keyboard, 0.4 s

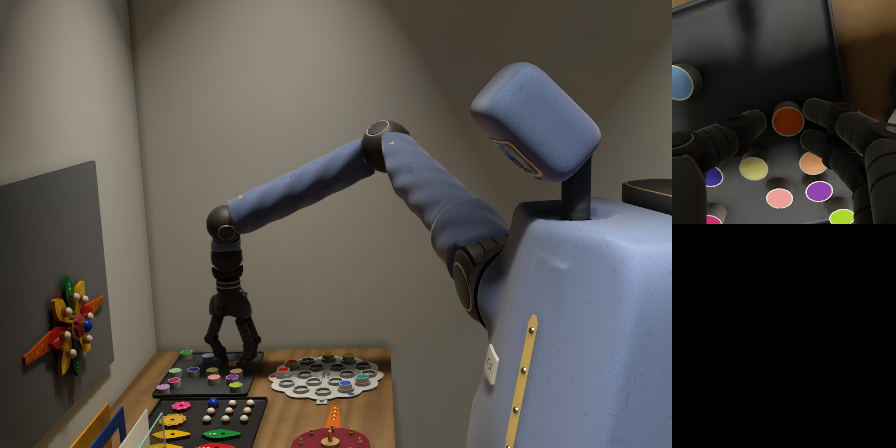R -284 672 1817, 0 100 1, 92 0 -39, 31, tips 0 -27 177, 15 26 178, -15 26 178. Base. Camera 707, -1 18 98, 100 4 0

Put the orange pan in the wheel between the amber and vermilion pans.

> f3 x3 thumb 0 2 0 index 0 -3 0 middle 0 -2 0
